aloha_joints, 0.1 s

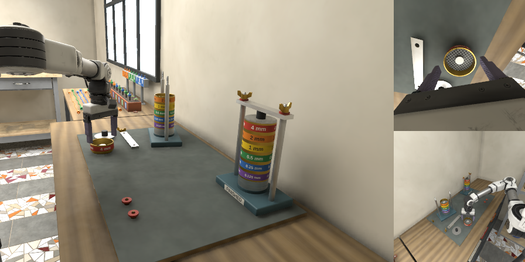R joints 56 102 -96 135 -85 77 -57, 577 66 929, 0 0 -100, -71 -70 0, 93. Torso joints 674. Base. Camera 698 -916 1264, 21 93 -30, 98 -20 5
[0.969, 1.785, -1.670, 2.348, -1.483, 1.349, -0.992, 0.85, 0.674, 0.000, 0.000, 0.000]

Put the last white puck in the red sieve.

[0.973, 1.792, -1.654, 2.347, -1.467, 1.356, -0.995, 0.48, 0.674, 0.000, 0.000, 0.000]
